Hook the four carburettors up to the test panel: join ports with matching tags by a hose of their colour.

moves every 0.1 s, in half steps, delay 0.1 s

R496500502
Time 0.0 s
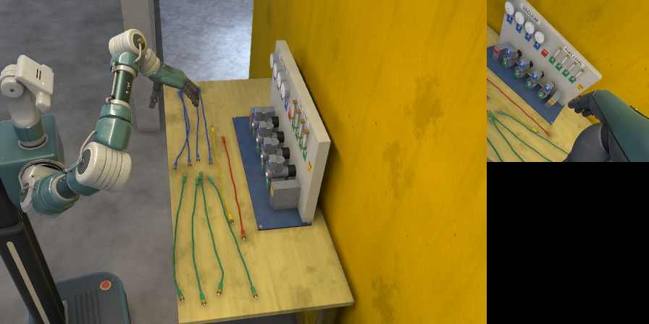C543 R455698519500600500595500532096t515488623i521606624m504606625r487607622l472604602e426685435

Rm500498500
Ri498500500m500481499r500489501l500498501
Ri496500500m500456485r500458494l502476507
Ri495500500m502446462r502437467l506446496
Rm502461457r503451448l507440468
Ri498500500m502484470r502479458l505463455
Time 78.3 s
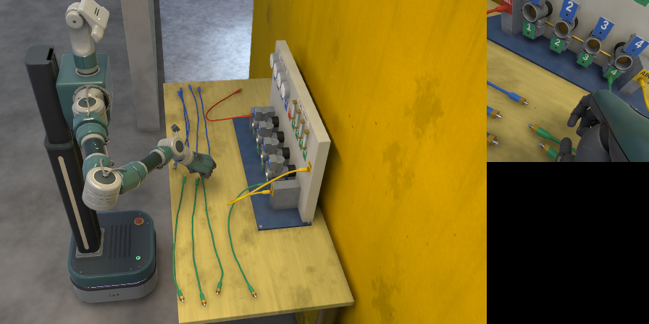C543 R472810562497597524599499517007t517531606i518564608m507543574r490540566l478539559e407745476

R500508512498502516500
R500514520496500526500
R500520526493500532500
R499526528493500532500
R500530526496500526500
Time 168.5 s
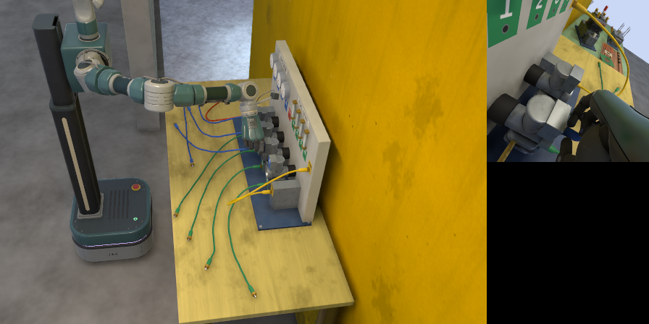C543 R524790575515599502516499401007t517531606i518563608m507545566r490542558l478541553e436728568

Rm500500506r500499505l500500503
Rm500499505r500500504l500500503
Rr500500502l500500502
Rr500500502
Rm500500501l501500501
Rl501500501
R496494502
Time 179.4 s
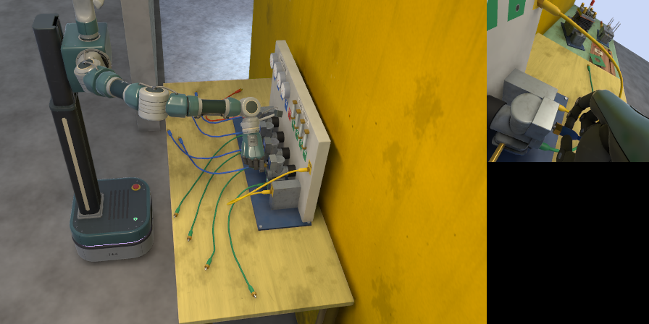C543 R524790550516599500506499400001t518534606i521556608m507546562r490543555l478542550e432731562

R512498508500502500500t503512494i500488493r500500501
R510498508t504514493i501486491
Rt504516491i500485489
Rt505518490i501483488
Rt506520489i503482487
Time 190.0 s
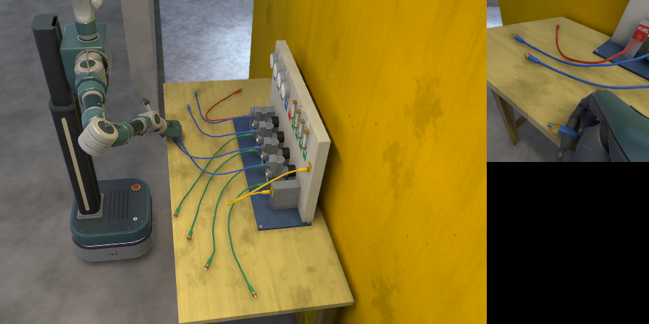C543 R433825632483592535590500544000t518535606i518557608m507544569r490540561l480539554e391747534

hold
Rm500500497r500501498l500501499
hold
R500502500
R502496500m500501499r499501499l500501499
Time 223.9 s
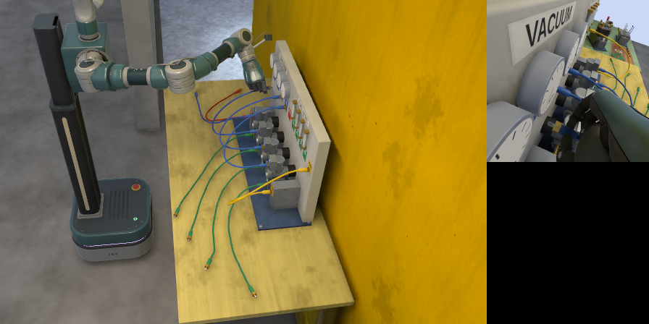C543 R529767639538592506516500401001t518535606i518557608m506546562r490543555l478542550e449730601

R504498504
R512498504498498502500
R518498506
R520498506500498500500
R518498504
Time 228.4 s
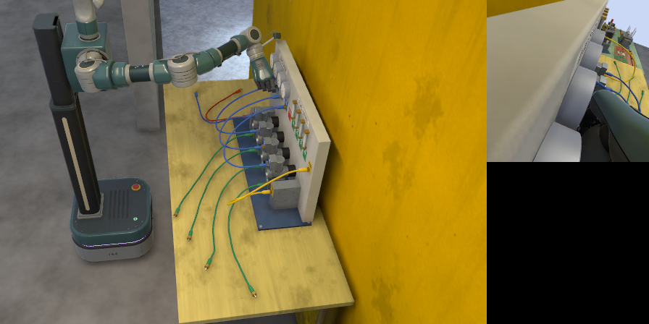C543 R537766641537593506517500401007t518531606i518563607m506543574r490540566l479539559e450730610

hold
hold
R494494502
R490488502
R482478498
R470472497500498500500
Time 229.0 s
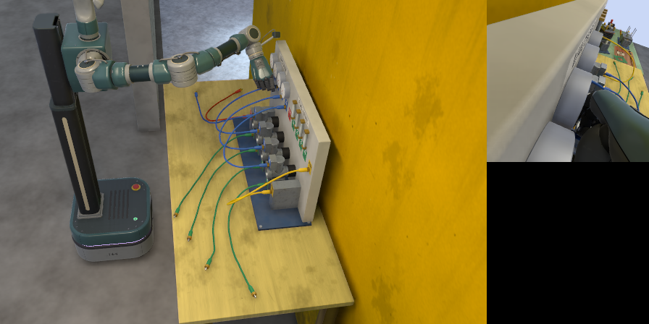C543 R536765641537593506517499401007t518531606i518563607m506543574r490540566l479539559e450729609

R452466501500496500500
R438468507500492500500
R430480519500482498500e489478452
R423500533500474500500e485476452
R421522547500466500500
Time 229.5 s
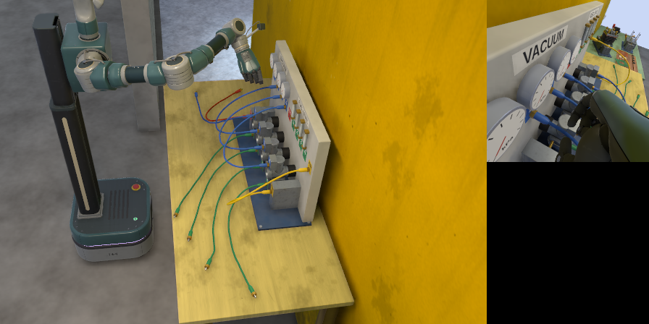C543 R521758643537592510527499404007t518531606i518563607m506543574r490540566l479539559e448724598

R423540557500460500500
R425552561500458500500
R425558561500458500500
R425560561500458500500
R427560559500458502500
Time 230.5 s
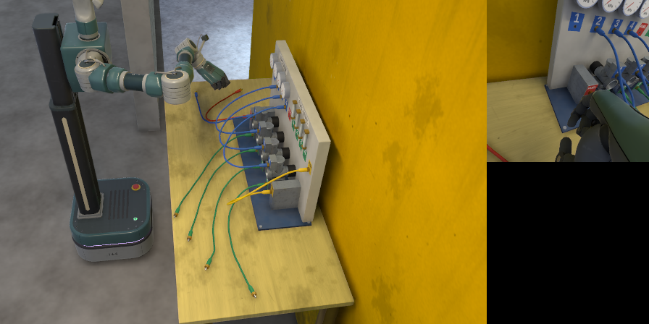C543 R481787675521592533587498450007t518531606i518563607m506543574r490540566l479539559e447734589

R429560561502456500500
R429558561502458500500
R429558559502458502500
R437552553502462502500
R447544545502468500500
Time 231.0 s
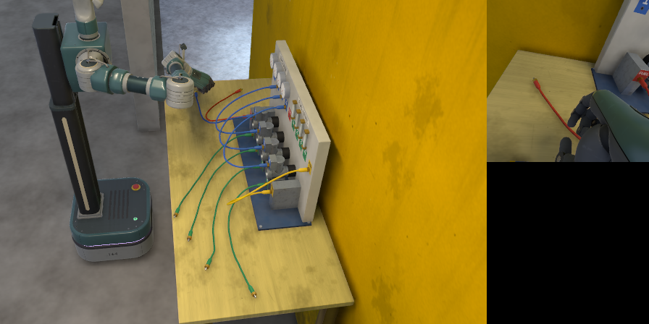C543 R462804692505592539599499488007t518531606i518563607m506543574r490540566l479539559e449743594

R461532533500478500500
R474520520500486500500
R488508510
hold
R498500502500500500500
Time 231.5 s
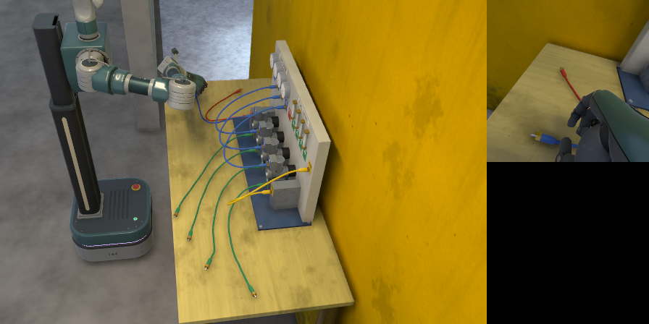C543 R455810698499592540600499503007t518531606i518563607m506543574r490540566l479539559e450748599

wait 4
R500500500
hold
hold
hold
R496506510500496500500t500498500i500502500
R496516518500494500500
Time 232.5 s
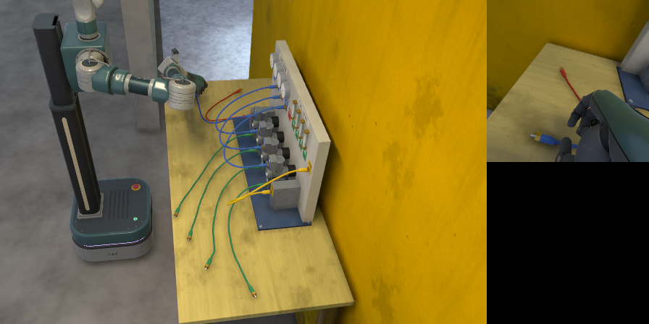C543 R455810698499592540600499504007t518531606i518563607m507543574r490540566l479539559e450748599

R495530528500492500500
R497540532500492500500
R498542526
R498536514
R496530506
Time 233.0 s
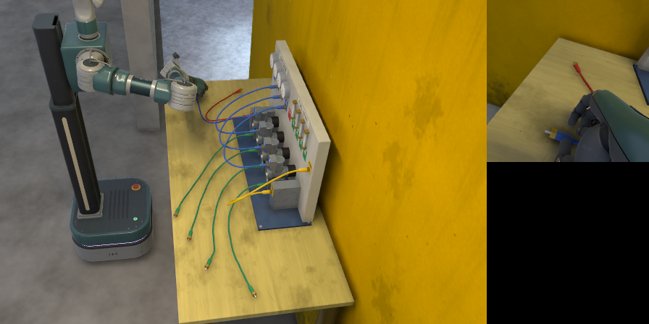C543 R454820704496592540600500509010t518529606i518565607m506544574r490540566l479539559e450754604

R498526502
R498518502
R498512502
hold
R498502500500498500500
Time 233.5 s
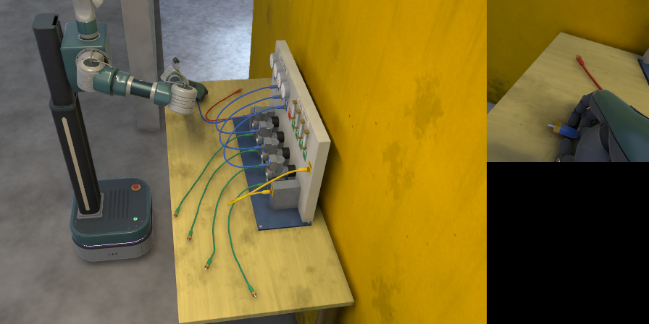C543 R454825705497591540600499509010t518529606i518565607m506544574r490540566l479539559e450758605

Rt500502500i500498500
Rt500505500i500496500
hold
Ri500496500
Ri500496501
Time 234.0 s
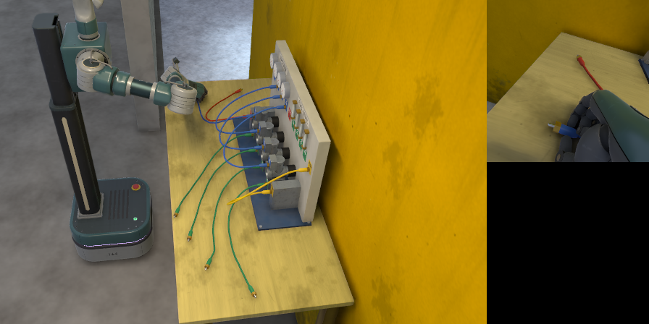C543 R454825704496591540599500510004t518533606i518562607m506544574r490540566l479539559e450758605

Ri500496501
Rt500498500i500500501
Rt500506497i501493496m500500499r500500499l500500499
Rt502515492i503486491m500500497r500500497l500500498
Rt502520488i504482487l501500497
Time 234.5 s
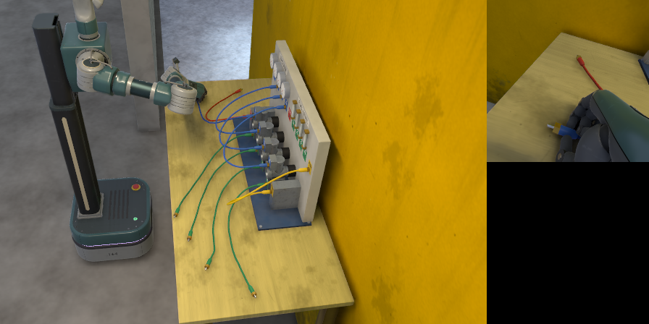C543 R454825704496591540599500510001t518535605i518558607m507543573r490540565l479539559e450758605

R498500502t502514492i503487492m500500497r500500497l501501497
Rt501511495i502489495m500500497r500500497
Rt501507497i502492497m500500497r500500497l501501498
Ri501492497m500500497r500500497l500500498
Rt501508496i500491496m500500497l500500498
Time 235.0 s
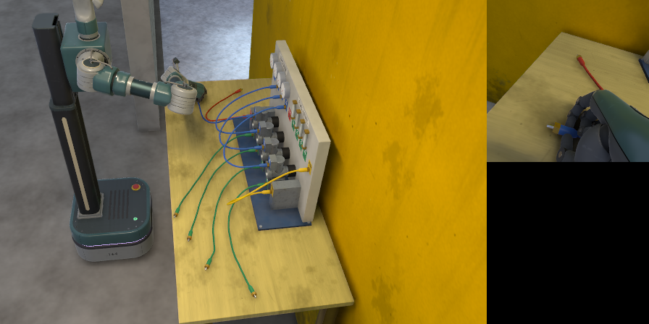C543 R454825704496591540599500510000t518536605i520558607m507544568r490540560l479540555e450758605

Rm500500497r500501497l500500498
hold
Rm500500497l500501499
Rm500501498r499501499l500501499
R498500502
R498494502e502490502
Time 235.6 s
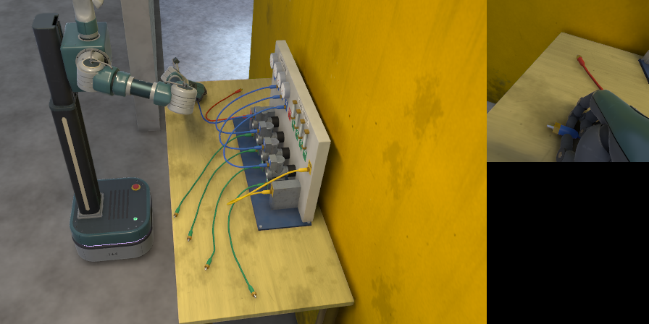C543 R454825704496591540599500510001t518535605i519558607m507544563r490542557l479541552e450758605

R498486502m500501499r500501499l500501499
R498470502
R500458500500502498500
R508448494500508500500
R518444486500514500500
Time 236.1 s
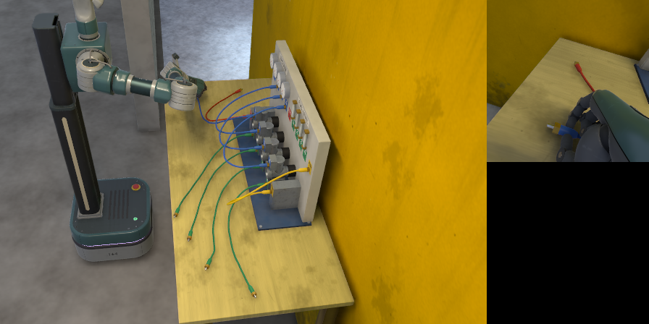C543 R455818704497591540600499509001t518535605i519558608m507545562r490543556l478542551e450754605

R530446475500524500500
R543448465498532500500
R555452457498538500500
R561454453498542500500
R561454451498544500500
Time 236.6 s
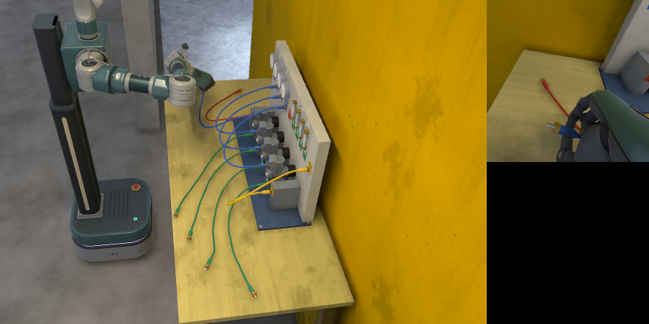C543 R467804695508592540598500481001t518535605i519558608m507545562r490543556l478542551e450746600

R561452453498544498500
R561452453498544500500
R563452453498544500500
R563454453498544500500
R563454453498544500500
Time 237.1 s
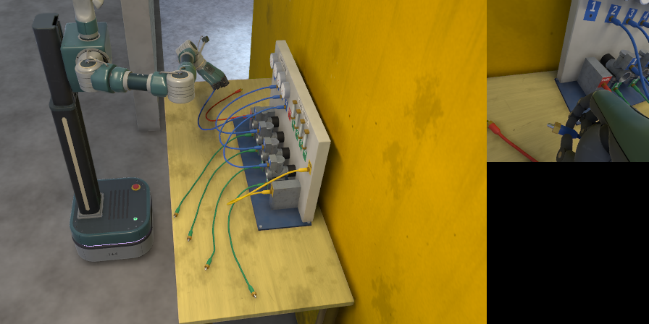C543 R485791681523592532582500443001t518535605i519558608m507545562r490543556l478542551e450739597

R561454453498546500500
R561452455498546500500
R561454455498544500500
R563454455500544500500
R563454453500544500500e498458524
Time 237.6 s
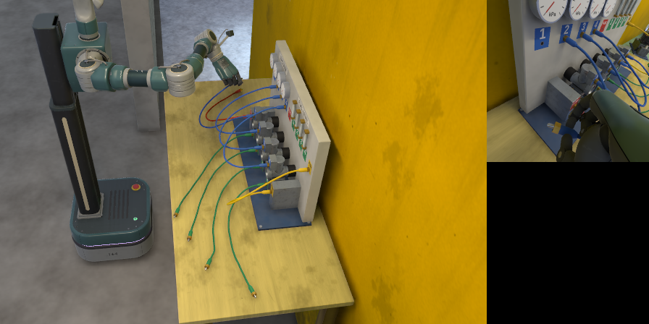C543 R502779667533592520552500414001t518535605i519558608m507545562r490543556l478542551e450734600

R563456455498542500500e495446534
R561458463498536500500t502510495i501490494r500501500e495456538
R558466473498530500500t502508496i501491495e499480544
R552476485500520500500t502509496e501494542
R542488495500512498500
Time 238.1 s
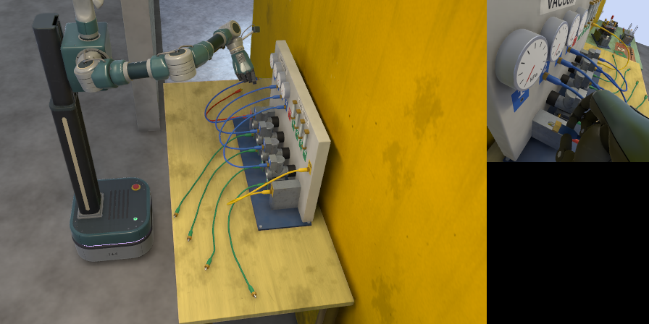C543 R520768656537593507520500402001t519535605i518557608m507545562r490543556l478542551e449724609

R528494499t500512494i502489493
R516498502t500511495
R506498502t500508496i502492495
R500498504
hold
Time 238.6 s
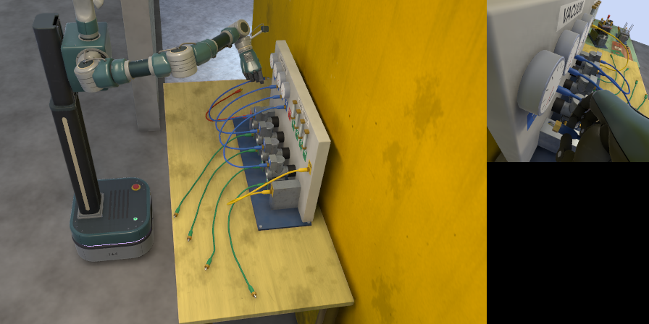C543 R526767656538592506517500401001t519536605i519558607m507545562r490543556l478542551e449724615

hold
hold
hold
R506500500498498500500
R514500502
R518502504500498500500
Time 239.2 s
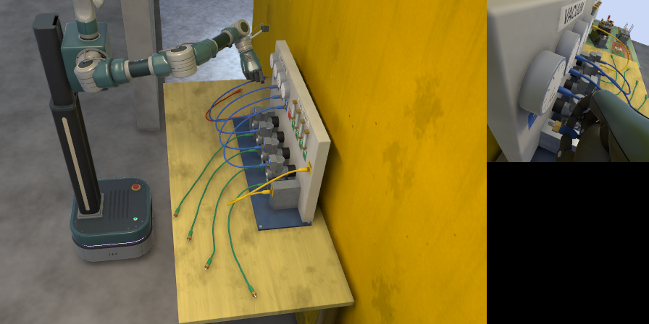C543 R527767656538592506517499401001t519536605i519558607m507545562r490543556l478542551e449724615

R520500504500498500500
R518500504
R514498504
R510496504
R510492506t501510495i501489494
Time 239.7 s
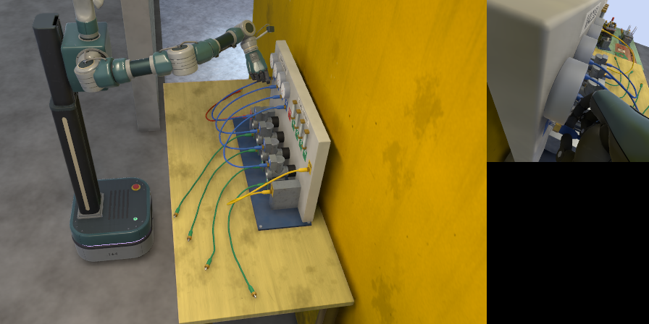C543 R532768657537593506518499402001t519536605i519558607m507545562r490543556l478542551e450725620

R510492506500502500500t502512494i502487493
R508494506t503515492i503486491
Rt503516491i503484490
Rt504518490i504482488
Rt504519489i504481487
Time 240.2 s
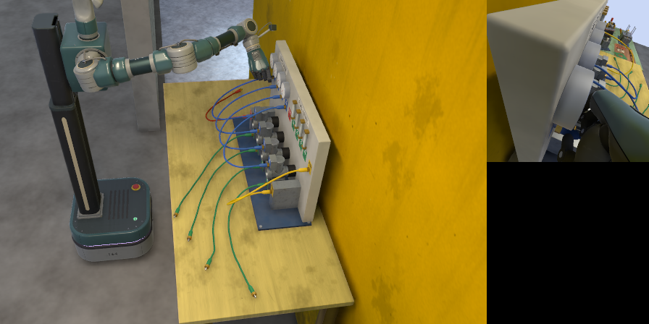C543 R534766657537593506517499402000t517536605i519558607m507545562r490543556l478542551e449726624

hold
hold
R502498502
hold
R500498502
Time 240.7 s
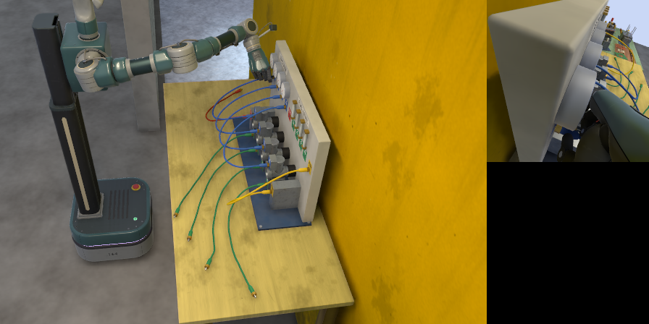C543 R534766658537593506517499402000t518536605i519557607m507545562r490543556l478542551e449726624

R494498500500498500500
hold
R494498500t503518489i504482488
Rt502514493i503486492r500500499
Rt502509496i502490495m500500499l500501499
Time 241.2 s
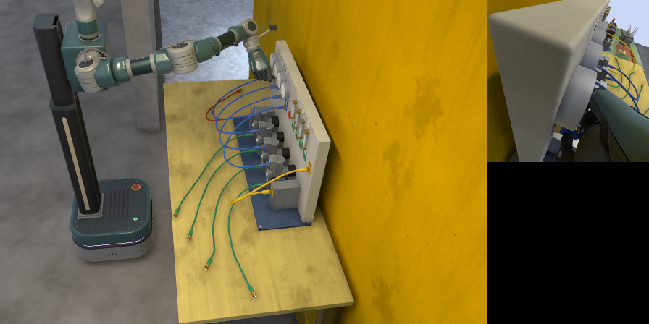C543 R534766658537593506518499402000t518536605i519557607m507545562r490543556l478542551e449725623

Rt501507497i501492496
Ri502492495
Rt501508496m500500501l500499501
R494498502
hold
Rt501509496i501491495
Rt501511494i501488493l501500500
Rt501514493i502486492
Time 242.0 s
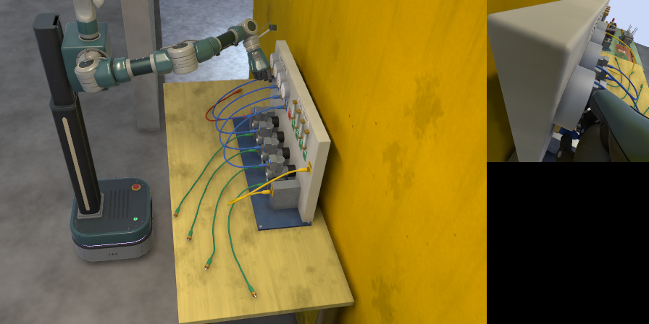C543 R534766657537593506518499402001t519535605i519557607m507545563r490543555l478542551e449725623

R496498502t502517491i504484490r500500501
R498498504t502519489i504483488
R500498504500502500500t502519488i504482487
Rt502516491i504484490r499500499
Rt502512494i503488492m500500499
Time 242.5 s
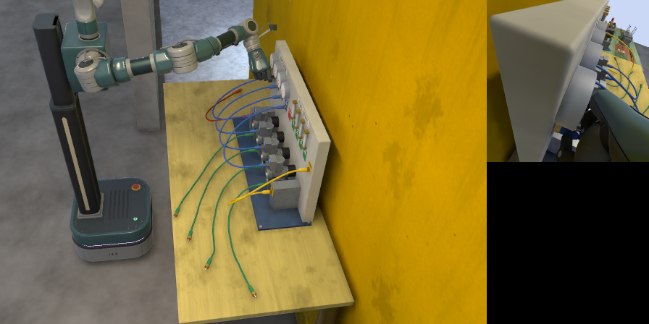C543 R534766658537593506517500402000t519536605i519557607m507545563r490543556l478542551e449726624

Rt502513494i503487492
Rt502515492i503485490
Rt502518489i504482488m500500501
Rt502519488i504482487
R498500500500498498500
Rt503519489
hold
Rt502517491i503483489
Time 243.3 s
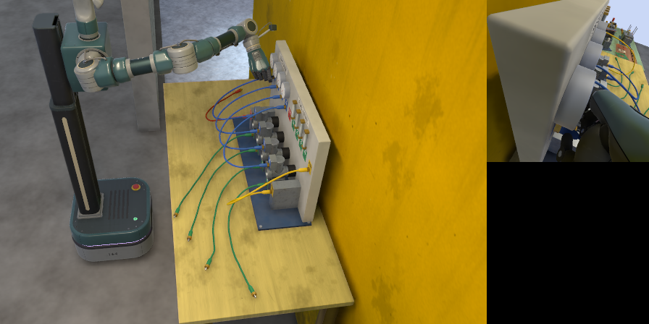C543 R534766658538592507518500402000t518536605i519557607m507545563r489543555l478542550e449726623

Rt502519489i504482487
Rt501512494i502488493
Rt500502499i500497499
Rt500499500i500501500
Rt500499500
Rt501498500i500501499
Rt501497501i500502499
Rt500497500
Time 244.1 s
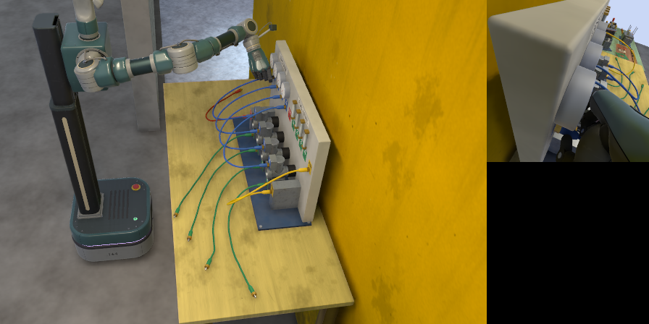C543 R534766658538592507518500402003t518534605i519560608m507545563r489543555l478542550e449725623

hold
Rt499500500i499502501m500499505r500499502l500499501
Rm500499506r500498506l501498505
Rt499500501m500500506r500499504l501499504
Rm500500506r500499506l501499506
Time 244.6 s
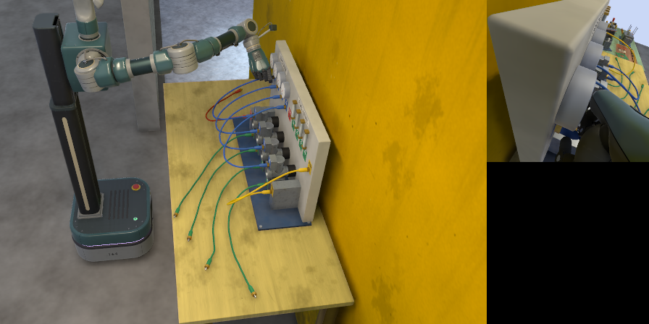C543 R534766658537592507518500402007t518532606i518562608m507544567r490542558l478540552e449726623

Rm500499505r500499505
Rr500499505l500499504
Rr500500502l500500502
R496496502m500500501r500500501
R494492502
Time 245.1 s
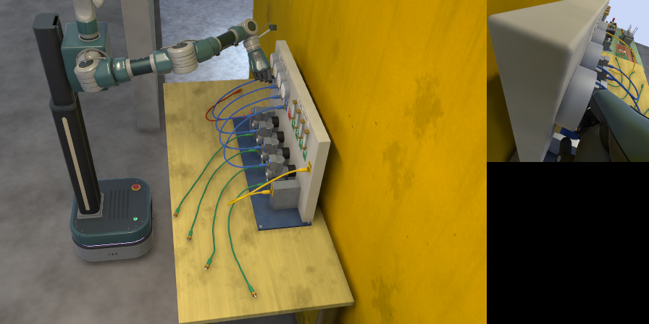C543 R534766658537592507518500402007t517531607i518563608m507543573r490540565l478539559e449725623

R488484500
R476476498
R462468499498498500500
R450466507
R442474521500494500500
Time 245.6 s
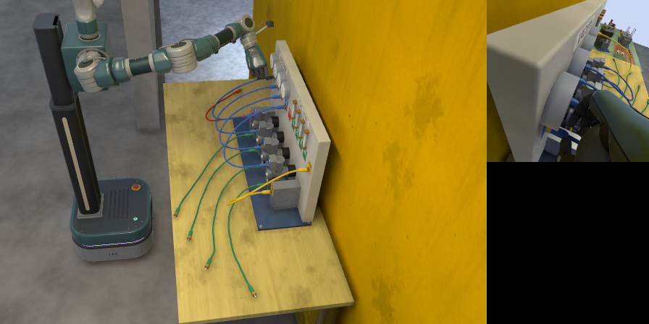C543 R530762657538592506519499402007t517531607i518563608m507543574r490540566l478539560e449722619

R441494543500488500500
R445522563500484500500
R453552577500482500500
R459574581500480500500
R461586581502478500500
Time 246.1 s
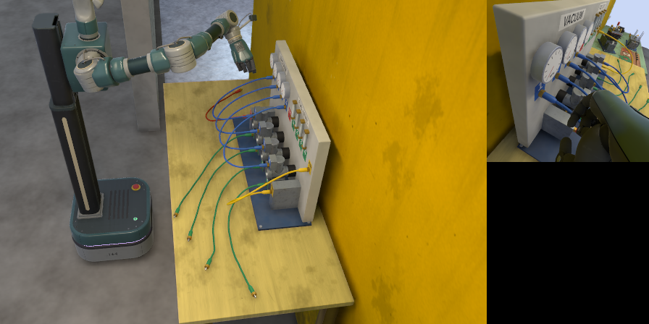C543 R516764670537592510530499405007t517531607i518563608m507543574r490540566l478539560e449721617

R461590581502478500500
R459592581502478498500
R459592581502476498500
R461592579500476498500
R463588577500478500500
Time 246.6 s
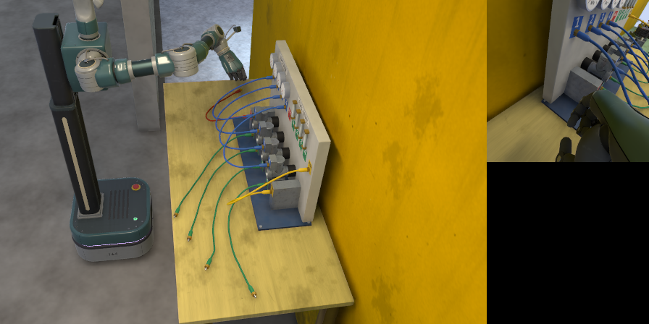C543 R505789692535592519549499413007t517531607i518563608m507543574r490540566l478539560e450732628

R467578569502480500500e495570542
R473564556502484498500
R481544538502490498500e492570516
R488522522500494500500e494554510
R494512506500498500500e496530502
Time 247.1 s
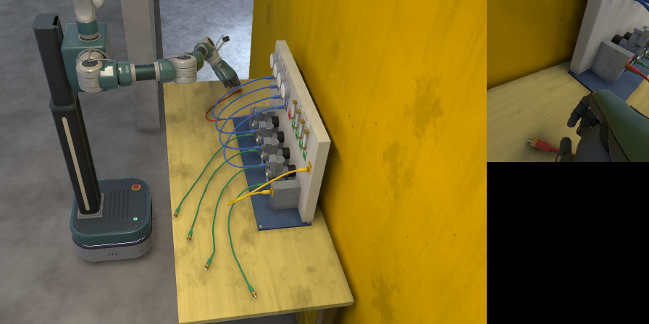C543 R498808710532591525563499422007t517531607i518563608m507543574r490540566l478539560e448749638

Re500506504
R498498500
hold
R500502504500498500500t500498500i500502500
R508510508e494524504
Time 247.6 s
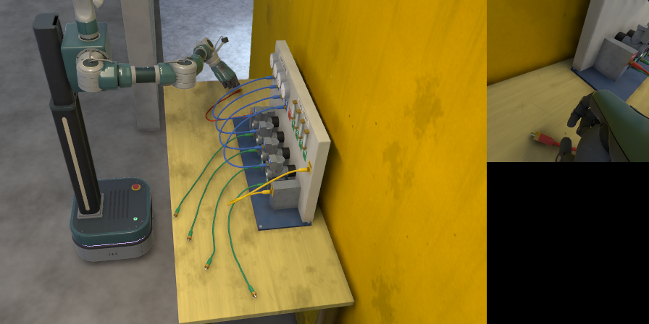C543 R497809710532591525563499423007t517531607i518563608m507543574r490540566l478539560e448752638

R514522514500496500500t500498500e490536510
R522534520500494498500e488534522
R524542520
R516542514
R508534508502498500500
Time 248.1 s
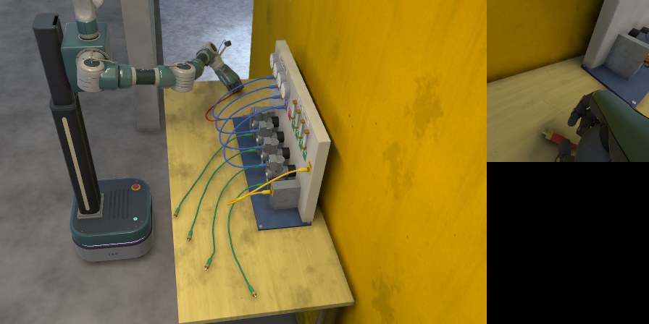C543 R502817714531591526566499425010t517529607i518565608m507543574r490540566l478539560e445759642

R500528504
R500522498
R498516500
R498510500
hold
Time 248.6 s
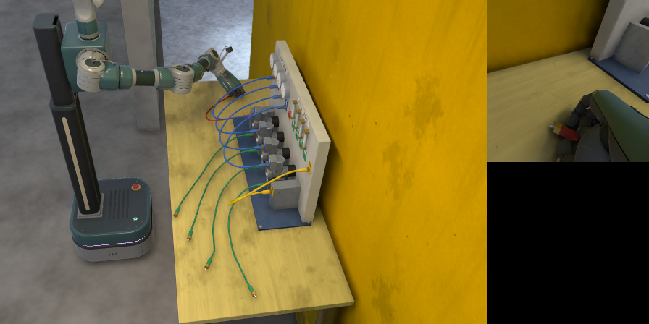C543 R503824715531591527567500426010t517529607i518565608m507543574r490540566l478539560e444763644

R498502498
Rt500504500i500496500
Rt500505500i500495500
hold
Ri501495500
